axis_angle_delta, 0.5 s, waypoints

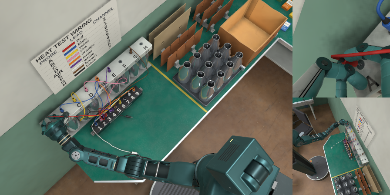R 820 125 268, 91 -20 -35, -35 3 -94, 22, tips 0 29 104, 12 7 135, -12 7 135. Base. Camera 204 224 1505, 21 -33 -92, -84 -54 1

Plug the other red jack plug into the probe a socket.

position: -0.3 0.0 -1.3; rotation: 0.97 -0.22 0.03 0.5; gripper: 0.7; thumb: 0.0 0.0 0.0; index: -0.8 -0.4 -0.6; middle: 0.8 -0.4 -0.6
base: 0.0 0.0 0.0
